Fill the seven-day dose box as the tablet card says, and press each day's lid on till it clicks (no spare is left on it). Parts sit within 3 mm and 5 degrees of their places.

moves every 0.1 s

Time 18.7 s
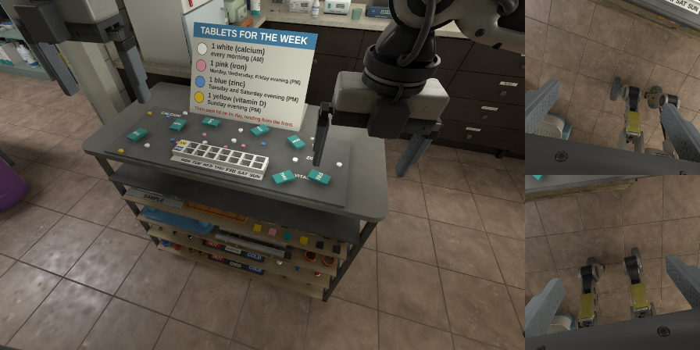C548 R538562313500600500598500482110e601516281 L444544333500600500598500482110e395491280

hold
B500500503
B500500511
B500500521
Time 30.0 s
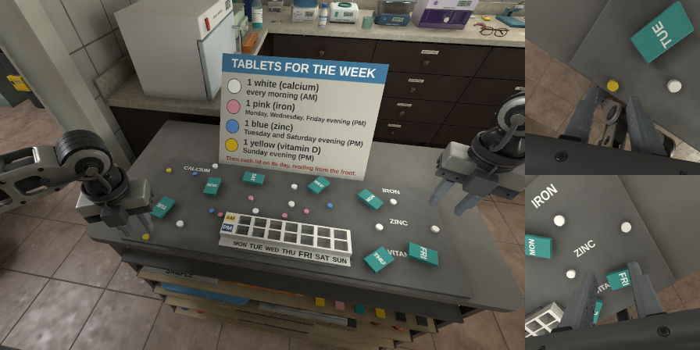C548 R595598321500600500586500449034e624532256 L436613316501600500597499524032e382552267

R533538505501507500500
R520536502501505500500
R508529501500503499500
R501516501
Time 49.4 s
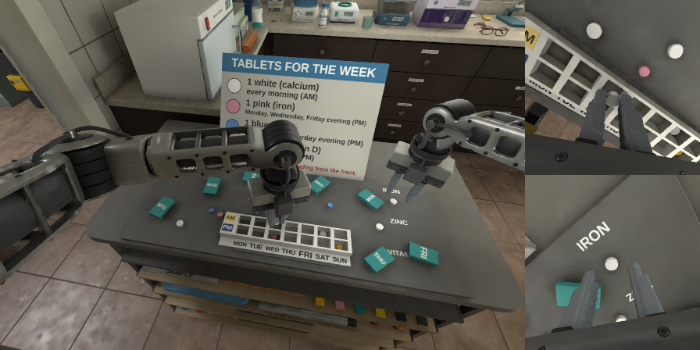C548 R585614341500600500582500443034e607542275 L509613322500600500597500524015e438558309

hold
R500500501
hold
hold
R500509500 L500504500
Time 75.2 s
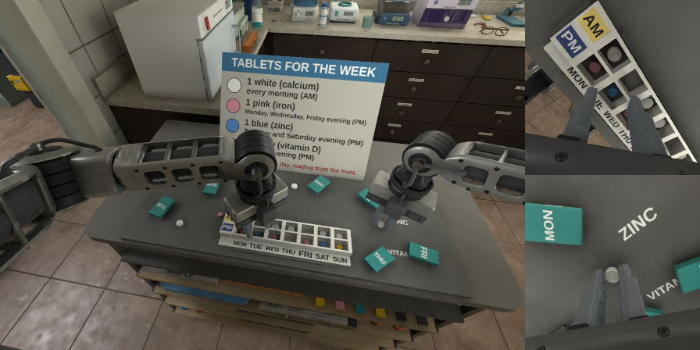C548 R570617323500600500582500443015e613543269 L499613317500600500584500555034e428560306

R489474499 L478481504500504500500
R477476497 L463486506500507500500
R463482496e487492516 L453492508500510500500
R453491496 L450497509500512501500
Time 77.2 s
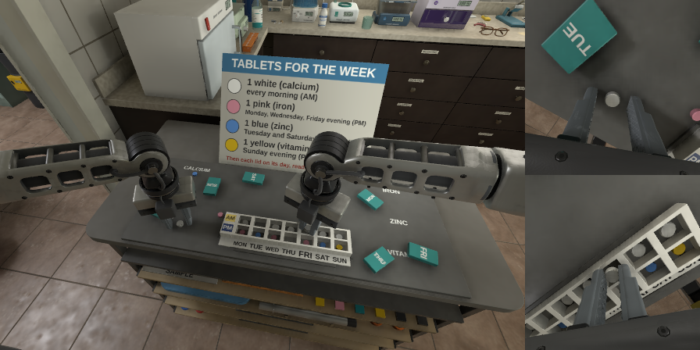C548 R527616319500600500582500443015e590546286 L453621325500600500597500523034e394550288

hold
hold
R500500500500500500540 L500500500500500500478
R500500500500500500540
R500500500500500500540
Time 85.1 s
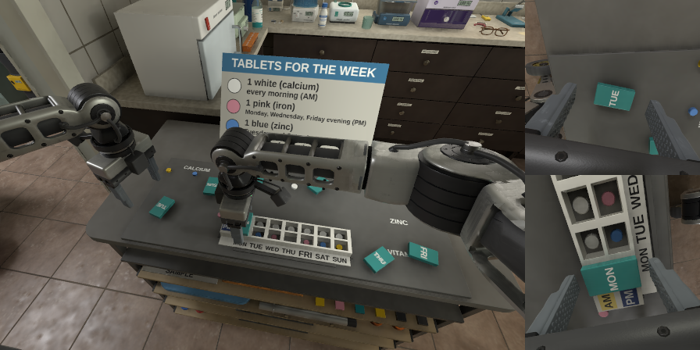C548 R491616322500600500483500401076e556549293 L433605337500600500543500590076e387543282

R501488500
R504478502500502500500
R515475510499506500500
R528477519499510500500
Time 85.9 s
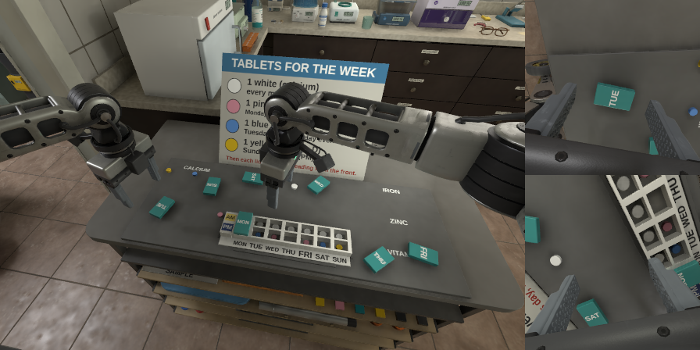C548 R515605338500600500453500412076e570542294 L433605337500600500543500590076e387543282

R545500530500519500500
R545501530500518500500
R544505530501517500500
R540510527501514500500
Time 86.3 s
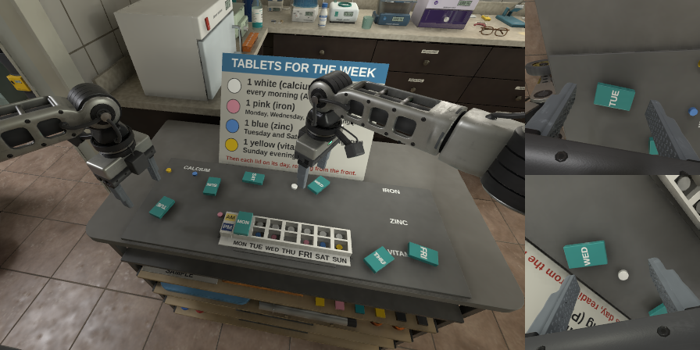C548 R534606351499600500431500428076e576542293 L433605337500600500543500590076e387543282

R527517517500509499500
R513520508500505499500
R504514502
hold
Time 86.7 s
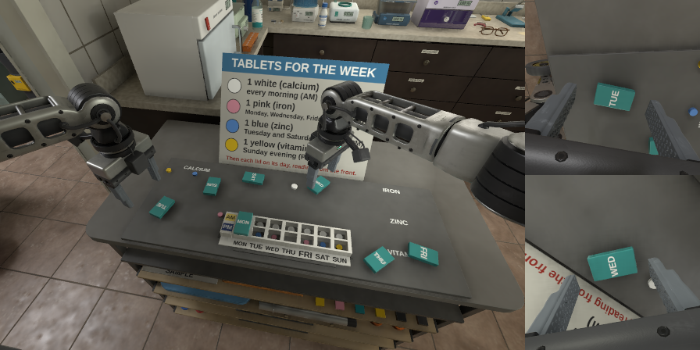C548 R540612354500600500426500432076e574545292 L433605337500600500543500590076e387543282

hold
R499511501
R499520501
R499519500 L500500500
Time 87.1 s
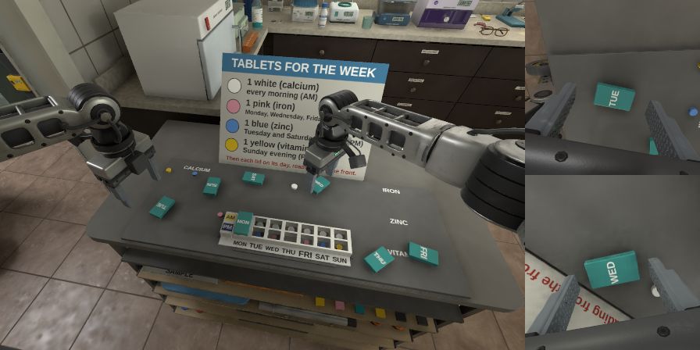C548 R540618354500600500426500432076e572547292 L433605337500600500543500590076e387543282

R500511500
R500506500
hold
hold
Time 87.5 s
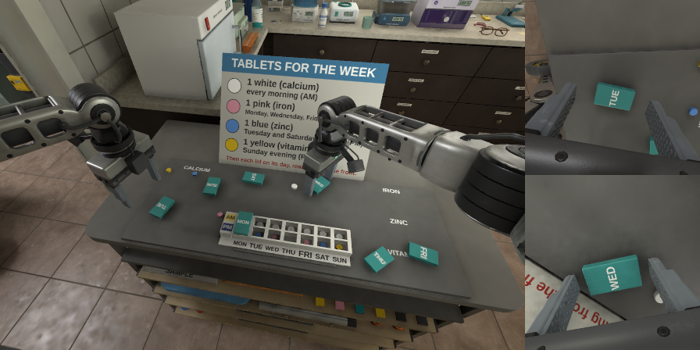C548 R539620354500600500427500432076e571548292 L433605337500600500543500590076e387543282

R500499500500501500500
hold
hold
R500500500500500500460
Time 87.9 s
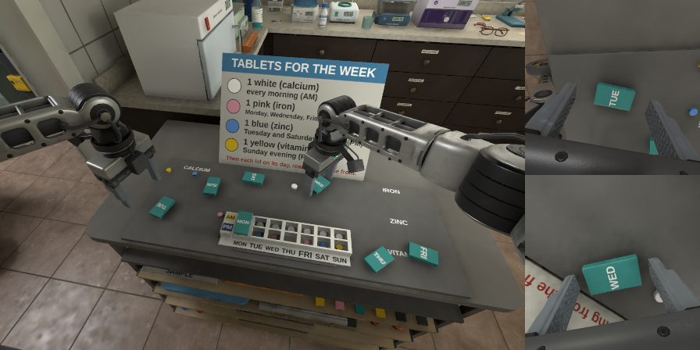C548 R539620354500600500426500433073e571548292 L433605337500600500543500590076e387543282

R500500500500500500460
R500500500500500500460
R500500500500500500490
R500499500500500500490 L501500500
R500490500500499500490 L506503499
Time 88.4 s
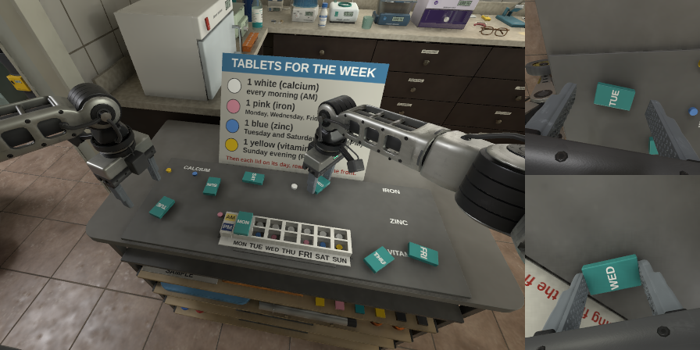C548 R539619354500600500426500433055e571548292 L434605337500600500542500591076e387543282

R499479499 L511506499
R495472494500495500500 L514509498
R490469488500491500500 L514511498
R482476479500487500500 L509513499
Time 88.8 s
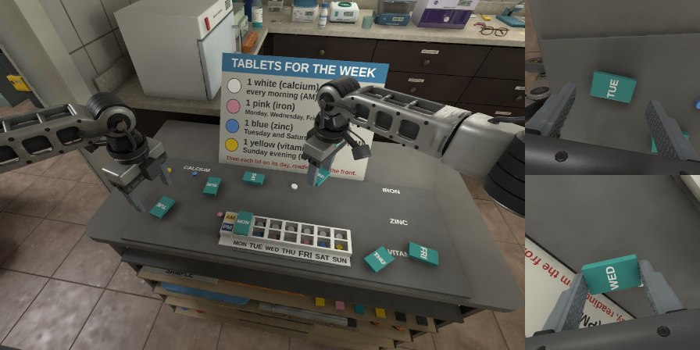C548 R536607351500600501433501426056e577543292 L439609336500600500543500590076e389545284

R475485471499484500500 L504513499
R470493466499482500500 L501508500
R468497464499481500500
R468500462499480500500 L500500500
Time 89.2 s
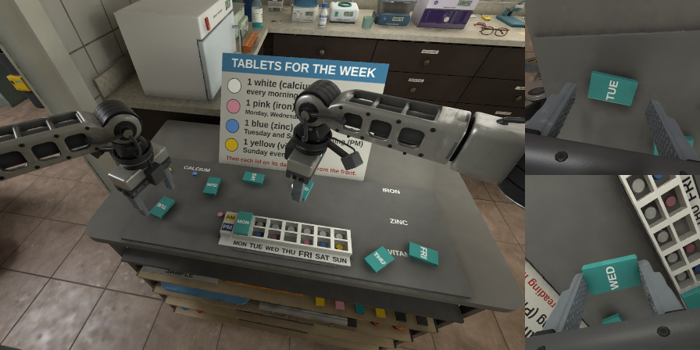C548 R523604336501600500456500410055e580542292 L440612336500600500543500591076e390547285

R468502462500480501500
R468505464500482501500
R471509467499485500500
R481515478499490500500
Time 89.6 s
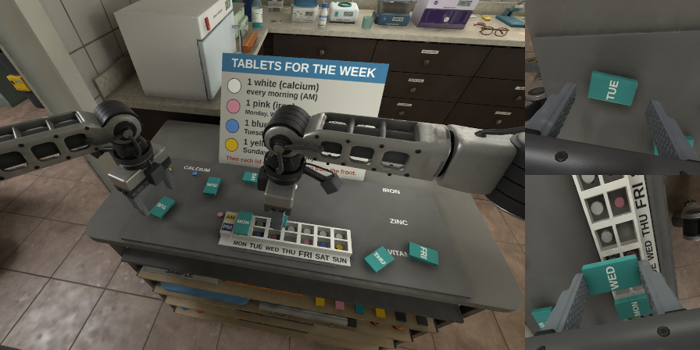C548 R510607321500600500481500402055e577543292 L440612336500600500543500590076e390547285

R491518490500495500500
R498512497
hold
R500500500
hold
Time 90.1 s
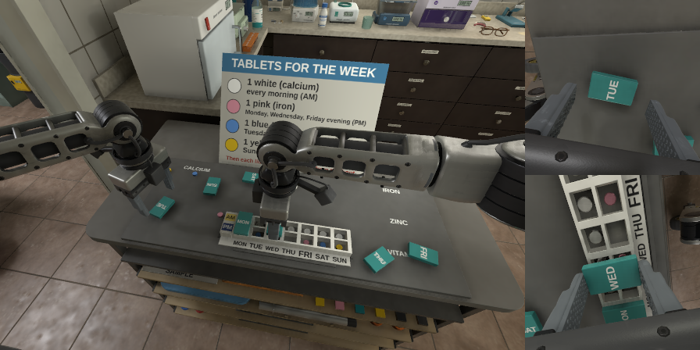C548 R509611319500600500483500401055e575546292 L440612336500600500543500590076e390547285

R500501500 L500502500
R500505500 L500511500
R499509499 L501519500500499500500
R499510499 L501518500
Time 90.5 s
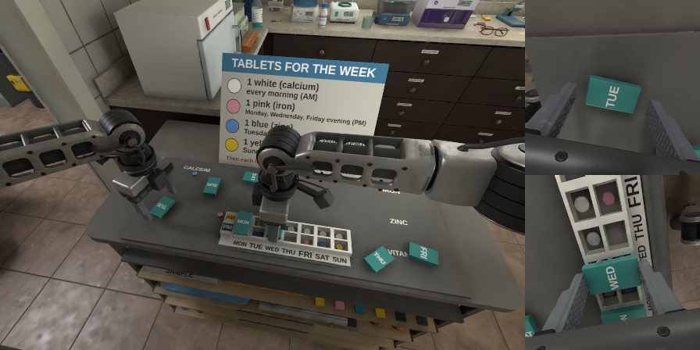C548 R509614319500600500483500401055e575547292 L440618336500600500542500591076e391548285

R500509500 L500511500
R500509500 L499505500
R500510500 L500502500
R500511500 L500501500
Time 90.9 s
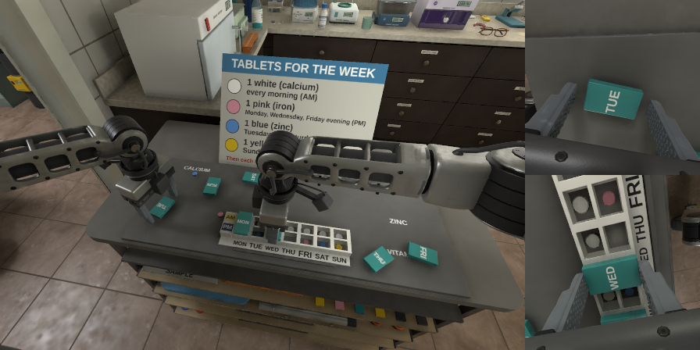C548 R509616319500600500483500401055e574548292 L440620336500600500542500591076e391550285

hold
R500506500
R500502500
hold
hold
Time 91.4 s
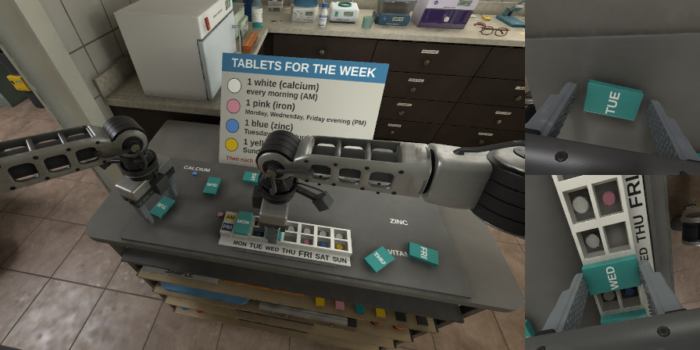C548 R509615319500600500483500401055e574548291 L440620336500600500542500591076e391550285

R500502500500500500521 L500500500500500500460
L500500500500500500460
L500500500500500500460
L500500500500500500490
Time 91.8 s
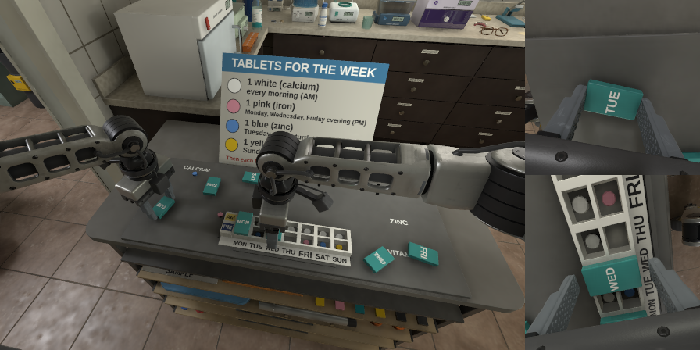C548 R509616319500600500483500401076e574548291 L440620336500600500542500591055e391550285

R500498500 L500498500500500500490
R500492500 L500489500500499500490
R501484500 L501477500500495500500
R507479498500503500500 L504468499500481500500
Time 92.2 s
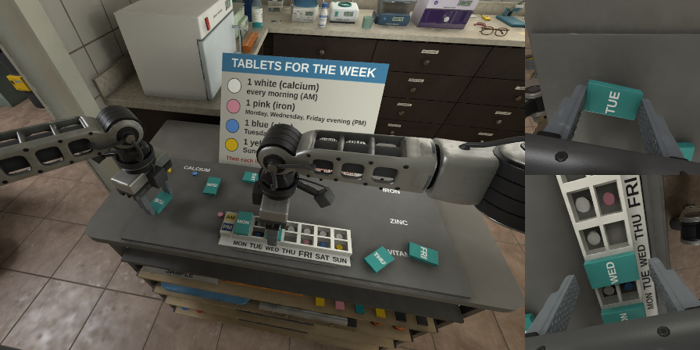C548 R509611319500600500482500402076e575547292 L440613336500600500535500594055e391548285

R516478495500507500500 L507464499500468500500
R526483492500511501500 L515470496500463500500
R534489490500514500500 L522478494500461500500
R538495489499517500500 L526488493500461500500
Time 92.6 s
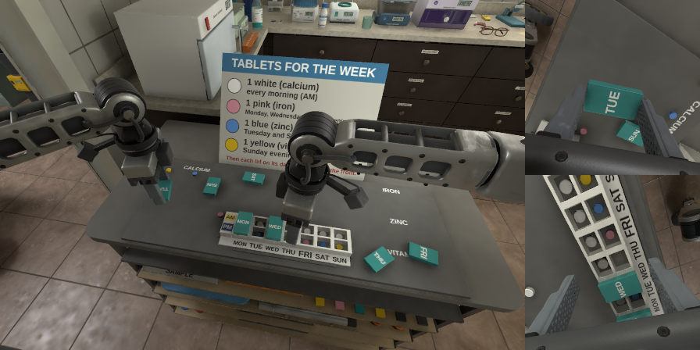C548 R522605315500600500465500406076e586543289 L448601334500600500479500598055e392546287

R539499489499519500500 L526494493500461500500
R540501488500519500500 L527498493500461500500
R540500488500520500500 L526500493500461499500
R540500488499520500500 L526501494500461499500
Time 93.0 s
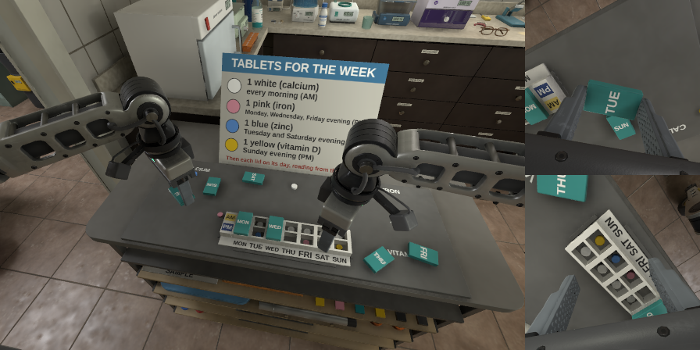C548 R539604310499600500438500421076e602543279 L459600331500600500428500570055e398550292

R539500488499519499500 L525501494500461500500
R539502488500518499500 L525500493500461500500
R539503489500517500500 L524500493500461500500e517508510
R535508490500515500500 L525500493500461500500
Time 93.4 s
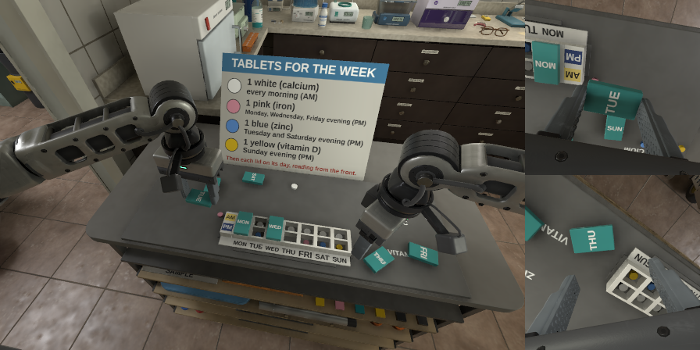C548 R557605305500600500419500441076e615542267 L470600328500600500402500518055e405555296

R529513491500512500500 L525500494500461500500
R518516494499508500500 L525500494500461500500
R507516498 L525500493500461500500e519503511
R501510500500501499500 L526500493500461500500e518497512
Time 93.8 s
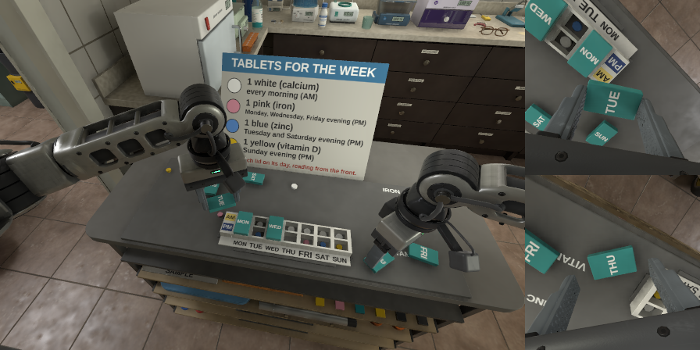C548 R563612303500600499414499449076e619543260 L481600325499600500409500460055e414558301

R500503500 L527500493500461499500e519496512
L528501493500461499500e522501510
L529504492500461500500e524501510
L529511492499461500500e524505507
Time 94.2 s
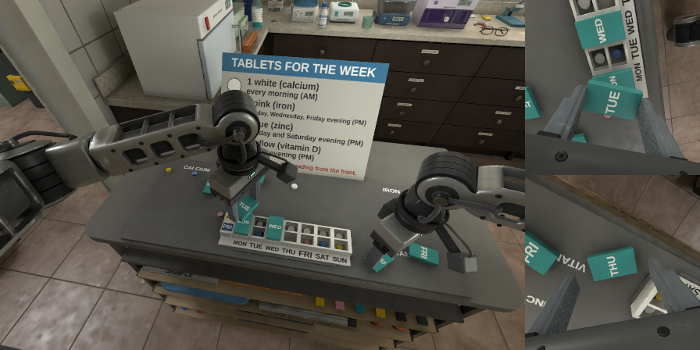C548 R563612303500600500414500449076e619544260 L494601322500600500447500415055e423558305

L526518493500463500500
L516523496500471500500
L506523498500481499500
L501515499500491499500
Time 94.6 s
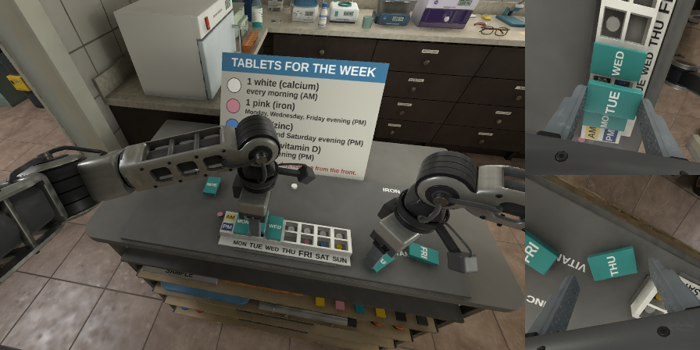C548 R563612303500600500414500449076e619544260 L500611320500600499482500402055e430563305

hold
hold
L500500500500500500500
R500502500 L500501501
R500511500 L500505501
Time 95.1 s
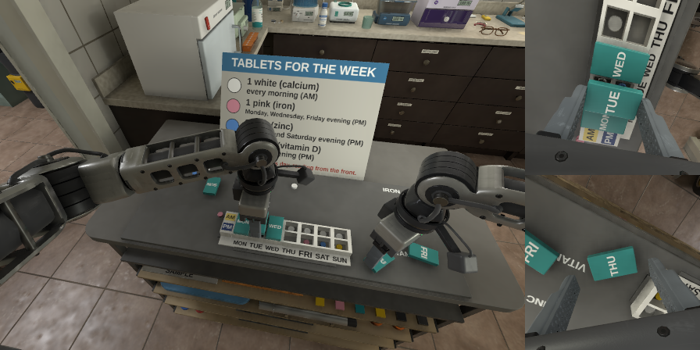C548 R563612303500600500414500449076e619544260 L500611320500600500483500401055e430564304

R500519500 L500509501
R500518501 L500509500
R500512501 L500508500
L500510500
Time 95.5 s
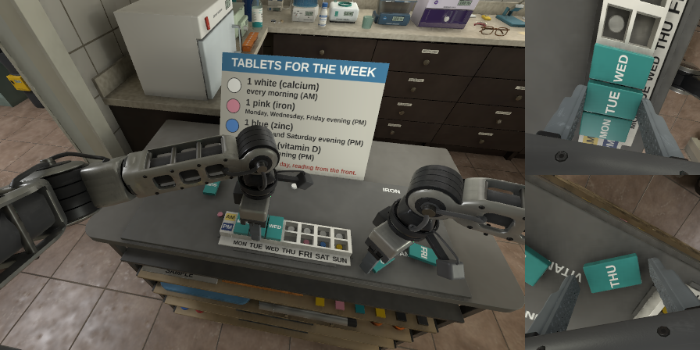C548 R563619303500600500414500449076e618547260 L500615320500600500483500402055e430565303

L500511500
L500511500
R500501500 L500510500
L500506500
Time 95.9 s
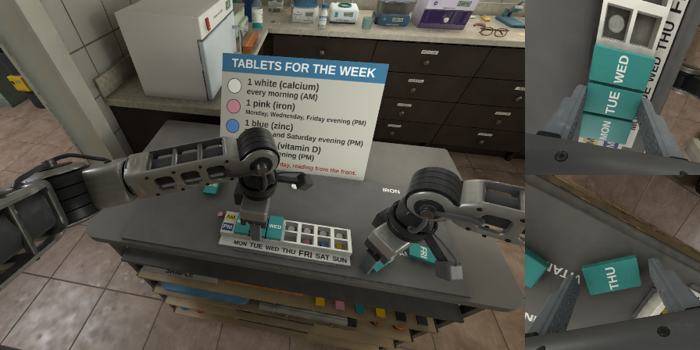C548 R563620303500600500414500449076e618547261 L500615321500600500483500402055e430566304

L500502500
hold
hold
R500500501500500501460 L500502500500500500521
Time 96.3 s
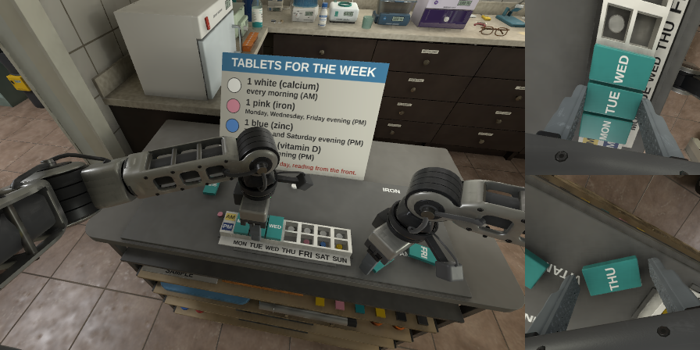C548 R563619303500600500414500449076e618547260 L500615321500600500483500402055e430566304

R500500501500500501460
R500500500500500500460 L500501500
R500500500500500499490
R500498500500500500490 L500498500
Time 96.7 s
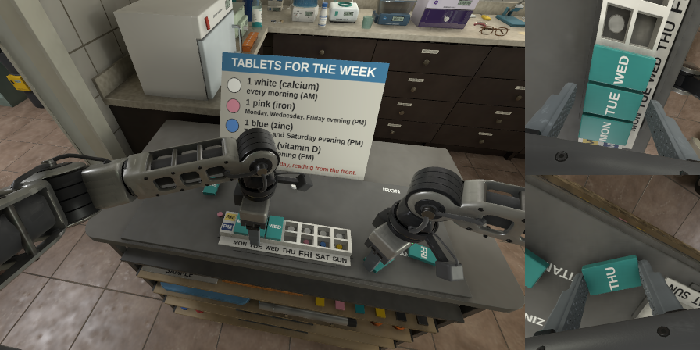C548 R563619303500600500414500449055e618547260 L500616320500600500483500402076e430566303

R500489500500500500490 L500488501500501500500
R499479500500499500500 L500479505500505500500
R493472502500494500500 L498478517500517500500
R485470505500488500500 L497482528500530500500
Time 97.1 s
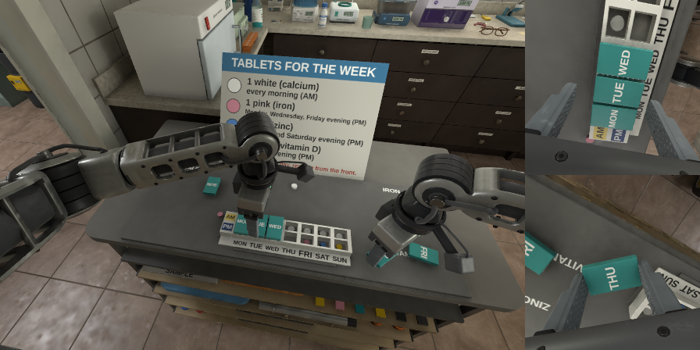C548 R562611304500600500416500446055e619544261 L500609324500600500471500404076e430562306

R472476509500482500500 L496488533500537500500
R461485512499479500500 L496495533500539500500
R456493515500476500500 L496499532500540500500
R453498515500474500500e465499535 L497500531500541500500
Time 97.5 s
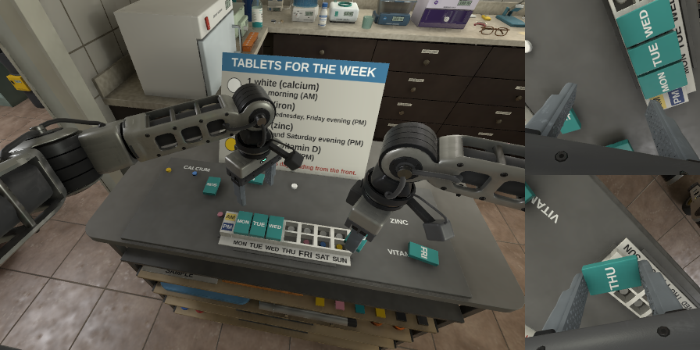C548 R546604308500600500437500423055e609543273 L498605338500600499423499436076e432554310

R452500515500474500500 L497500532501541500500
R453501515500474500500 L497501532501541500500
R455505515501477501500 L496503534501540500500
R459509513501481501500 L497507534500538500500
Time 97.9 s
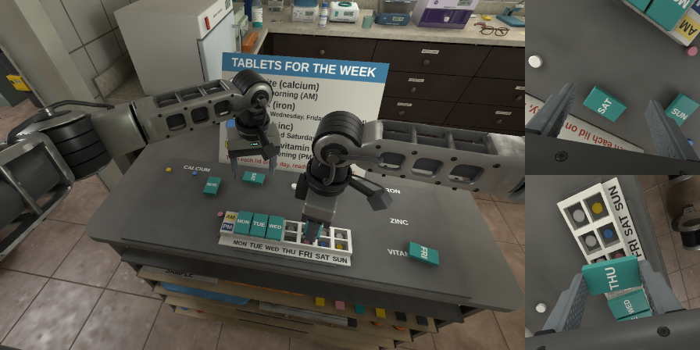C548 R526605315500600500470500404055e591543286 L497606352499600500400499492076e437550312

R473515508500487500500 L497513526500529500500
R487518504500493500500 L498518515501518500500
R496512501 L500513506501509500500
R500504500
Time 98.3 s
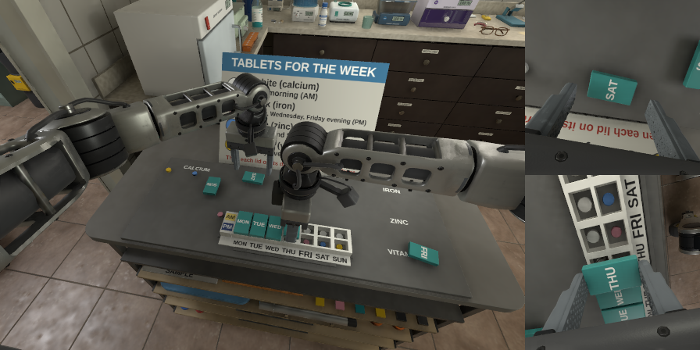C548 R518611317500600499483499401055e583546289 L496612360499600500403499523076e442550313

hold
R500500500
R500501500 L500502500
R500505500 L500511500
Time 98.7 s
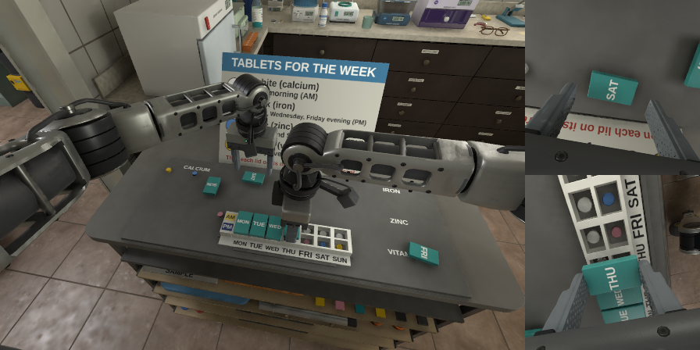C548 R518611317500600500483500401055e583546289 L496612360499600500403499523076e442550313

R500509500 L500519499
R499510501 L500518499
R500509501 L500511500
R500509500 L500506500
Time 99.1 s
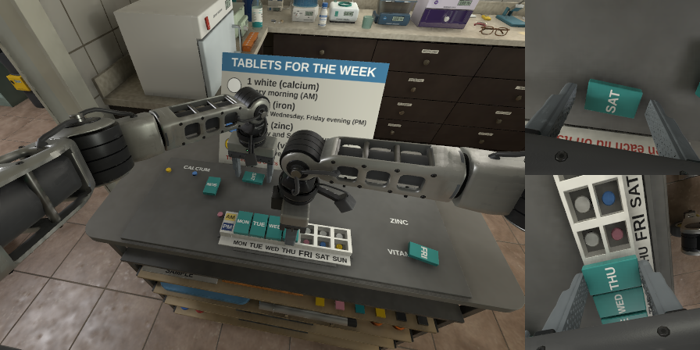C548 R518615318500600499483499401055e583548289 L496619360499600500403499523076e443553312

R500510499 L500502500
R500510499
hold
R500505500
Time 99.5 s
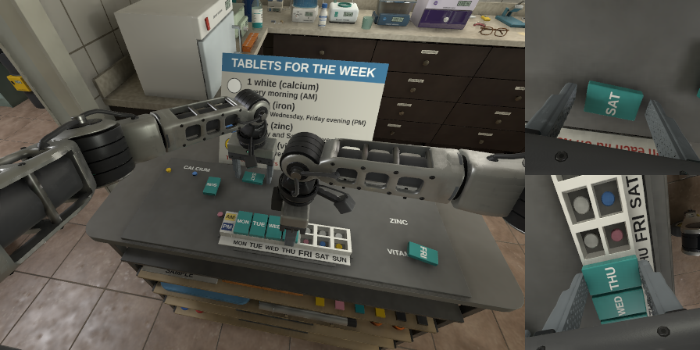C548 R518615318500600500483500401055e583549289 L496620360499600500403499523076e444553312

R500502500
R500501500
hold
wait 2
R500501500500500500521 L500500500500500499460
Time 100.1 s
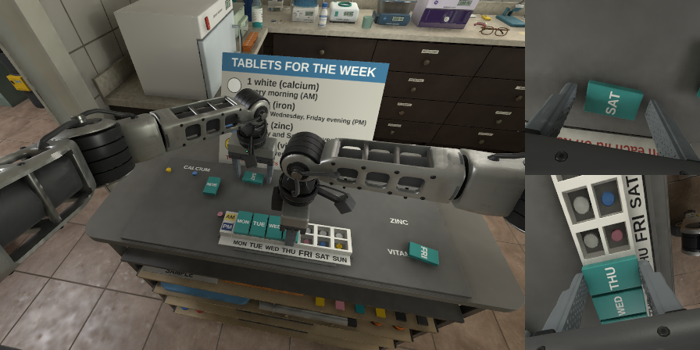C548 R518615318500600500483499401055e583548289 L496619360500600500403500523076e444553312

L500500500500500499460
L500500500500500500460
L500500500500500500490
R500494500 L500500500500500500490
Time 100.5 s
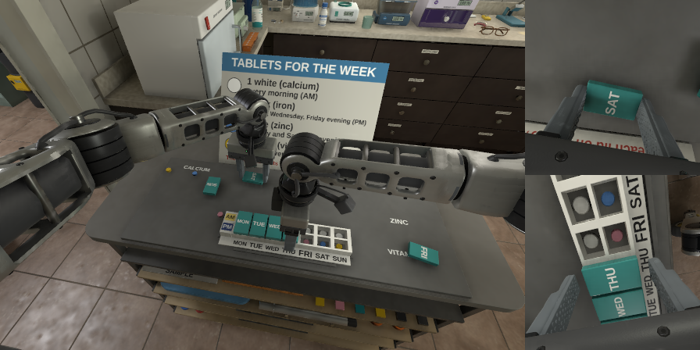C548 R518615317500600499483499401076e583549289 L496619360500600500403500523055e443553312

R501484500 L500500500500500500490
R508477499500506500500 L500494500
R521475496500515500500 L500483500500499500500
R534479494500524500500 L503473497500493500500
